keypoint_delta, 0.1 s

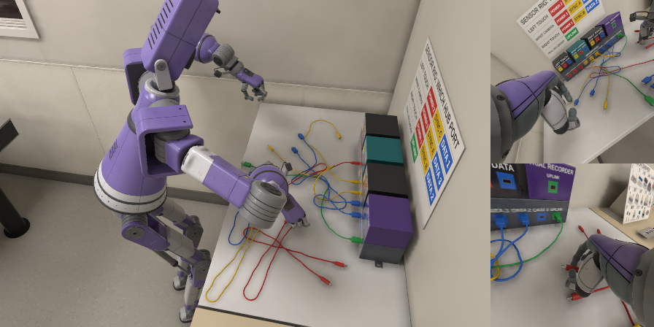R 160 1024 778, 28 95 16, 49 0 -87, 0, tips 18 35 106, 20 56 107, 7 44 65, -10 41 58. L 21 852 1256, 17 98 -7, -92 19 34, 7, tips 17 -31 106, 18 -63 108, 6 -43 74, -10 -40 66. Base. Camera 1041, -2 69 72, 100 3 0

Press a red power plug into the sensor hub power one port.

R500461500500500500500500500t501509495i500492496m500500498r500500499 L500500500t500500500i500500500m500500500r500500500 B500500500
